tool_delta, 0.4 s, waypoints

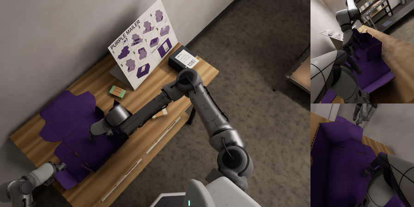R -244 1286 418, -1 100 0, -97 -1 -25, 52, tips 11 3 133, 16 95 135, 7 47 78, -11 44 70. L -415 1235 226, 11 99 12, -65 16 -74, 29, tips 15 -20 123, 17 -83 124, 7 -47 80, -11 -43 72. Base. Camera 1303, 2 90 43, 100 -2 0

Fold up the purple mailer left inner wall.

R499497516501501500496t500503500i500501500m500500499r500500499 L498512544499501500502t500501500i500500499m499500500r500500500 B500500500
